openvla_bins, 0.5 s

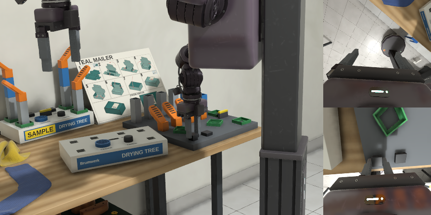R 114 94 1798, 5 96 27, 75 -21 62, 31. L -225 -105 1122, 5 96 26, 36 -26 90, 110. Base. Camera 616, -4 -96 -26

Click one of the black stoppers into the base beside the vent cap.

72 89 111 128 139 132 2 128 128 128 128 128 128 255 128 128 128
